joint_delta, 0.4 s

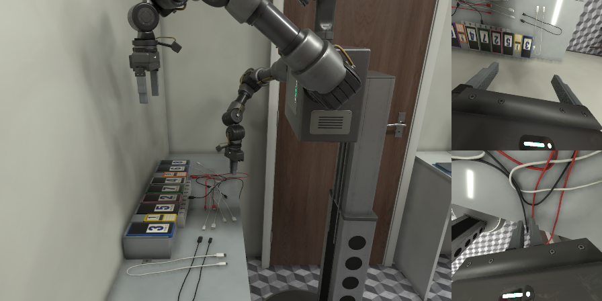R joints 66 60 -118 108 -41 -26 -87, 347 -402 842, 5 3 -100, 58 -81 0, 12. L joints 133 13 -126 81 -74 45 151, 572 183 1339, 0 0 -100, 0 100 0, 110. Torso joints 897. Base. Camera 299 1087 1502, 5 -94 -34, -100 -6 0

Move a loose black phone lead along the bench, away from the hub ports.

R497492504501495495526500 L500500500500500500500500 B500500500
